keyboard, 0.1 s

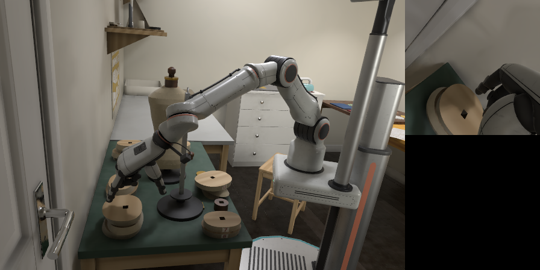R -168 491 829, -4 96 28, -95 6 -32, 100, tips 21 -16 175, 22 148 176, 9 62 105, -14 57 94, -30 55 85. Base. Camera 608, 3 32 95, 100 -8 0

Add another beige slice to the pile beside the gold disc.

> a10 f1 w1 e4 j1
